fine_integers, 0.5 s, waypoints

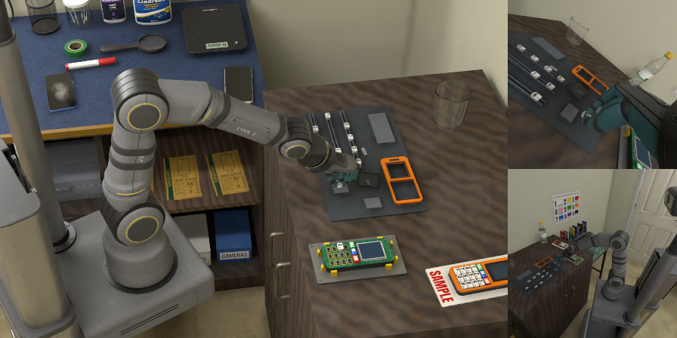R 480 -91 56, 8 16 -98, 91 -42 0, 1, tips 12 30 104, 14 49 105, 6 37 57. Base. Camera -300 -1044 1305, 37 61 -70, 85 -53 -1
47990,-9121,5565,-25556,-16420,-2379,58,1248,2974,10418,1358,4868,10503,553,3716,5702,0,0,0

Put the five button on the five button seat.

41103,-19592,5507,-25539,-16457,-2286,0,1341,3382,10255,1420,4416,10355,548,3709,5746,16,9,-2
